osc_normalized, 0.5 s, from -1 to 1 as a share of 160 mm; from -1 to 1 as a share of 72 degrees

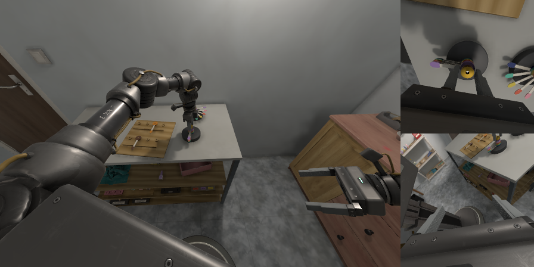R 381 -203 247, -6 83 -56, 97 -9 -24, 110. L 663 296 84, 0 0 -100, 99 16 0, 36. Camera 126 29 630, 65 25 -72, 36 -93 0

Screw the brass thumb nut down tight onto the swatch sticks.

[0.000, 0.000, 0.000, 0.000, 0.000, 0.000, -1.00, 0.001, 0.002, 0.001, 0.001, -0.001, 0.831, 0.35]
